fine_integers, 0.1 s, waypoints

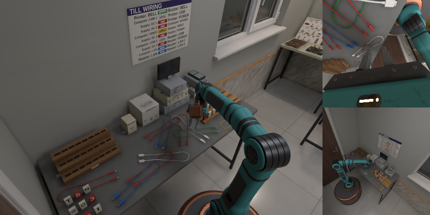R 463 14 943, -36 42 -83, -75 -66 0, 30. Camera -261 519 1807, 71 -29 -64, -38 -93 0
46318,1353,94300,-25486,11570,7700,2960

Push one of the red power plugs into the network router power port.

46634,3623,88448,-27034,7467,9549,2960
